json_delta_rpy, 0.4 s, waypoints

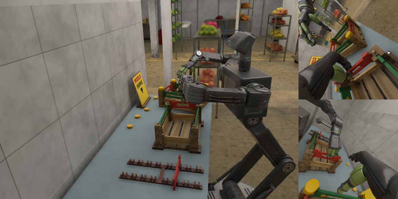R 280 -365 277, 30 28 -91, 67 62 41, 96, tips 15 -12 123, 21 106 124, 4 106 125, -13 107 122, -28 104 102. L 337 -192 171, 25 -11 -96, 32 95 -2, 4, tips 15 -36 124, 23 -55 125, 6 -55 126, -10 -42 56, -22 -41 51. Base. Camera 618 1231 804, -3 -92 -39, -100 7 -7

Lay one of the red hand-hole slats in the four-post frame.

{"right": {"position": {"x": 0.2, "y": 0.0, "z": -0.3}}, "left": {"position": {"x": 0.7, "y": -0.4, "z": -28.6}, "rotation": {"roll": -0.1, "pitch": 0.0, "yaw": 0.0}, "grip": 0.00, "thumb": {"thumb_x": 1.4, "thumb_y": -15.3, "thumb_z": -5.2}, "index": {"index_x": -1.5, "index_y": 8.3, "index_z": -3.2}, "middle": {"middle_x": -1.0, "middle_y": 7.2, "middle_z": -4.2}, "ring": {"ring_x": -0.1, "ring_y": -0.3, "ring_z": -0.1}, "little": {"little_x": 0.4, "little_y": 0.0, "little_z": -0.1}}, "base": {"forward": 0.1, "left": 0.2, "turn_left": 0.0}}
